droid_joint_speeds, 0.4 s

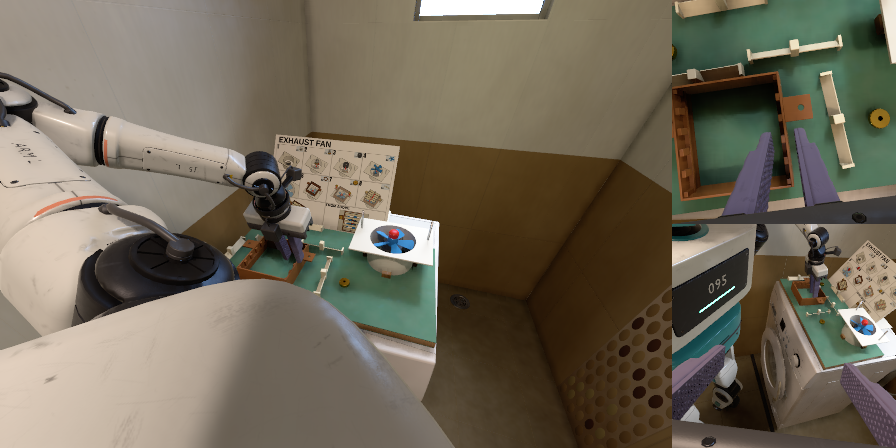R joints 93 54 -52 101 -35 92 -47, 335 -118 442, -26 77 -58, 92 38 8, 128. L joints 59 126 -80 131 -101 57 -123, 234 550 99, 20 20 -96, 71 -70 0, 24. Torso joints 402. Base. Head 63 36. Camera 110 78 537, 37 72 -58, 89 -46 0

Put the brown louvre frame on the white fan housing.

[0.00, 0.00, 0.00, 0.00, 0.00, 0.00, 0.00, 0.00, -0.01, -0.02, -0.04, -0.01, -0.04, -0.04, 0.02, 0.81, 0.000, 0.000, 0.000, 0.000, 0.00, 0.00]
